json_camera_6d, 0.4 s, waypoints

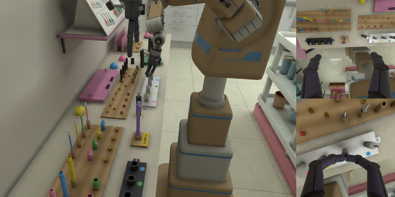R 9 -128 1367, -20 77 61, 45 -49 75, 0, tips 0 -9 129, 0 8 130. L -49 -181 811, -3 85 52, 11 -51 85, 126, tips 0 75 146, 0 -74 147. Base. Camera 677, 3 -85 -52
{"right": {"position": [0.009, -0.128, 1.367], "rotation": [-0.873, -0.423, 0.244, 0.446, -0.485, 0.752], "gripper": 0.000, "thumb": [0.000, -0.009, 0.129], "index": [0.000, 0.008, 0.130]}, "left": {"position": [-0.049, -0.181, 0.811], "rotation": [-0.994, -0.080, 0.079, 0.109, -0.515, 0.850], "gripper": 0.126, "thumb": [0.000, 0.075, 0.146], "index": [0.000, -0.074, 0.147]}, "base": [0.000, 0.000, 0.000]}

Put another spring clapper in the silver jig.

{"right": {"position": [0.008, -0.117, 1.375], "rotation": [-0.886, -0.412, 0.214, 0.413, -0.489, 0.768], "gripper": 0.000, "thumb": [0.000, -0.007, 0.128], "index": [0.000, 0.003, 0.127]}, "left": {"position": [-0.049, -0.181, 0.811], "rotation": [-0.994, -0.080, 0.079, 0.109, -0.515, 0.850], "gripper": 0.126, "thumb": [0.000, 0.075, 0.146], "index": [0.000, -0.074, 0.147]}, "base": [0.000, 0.001, 0.000]}
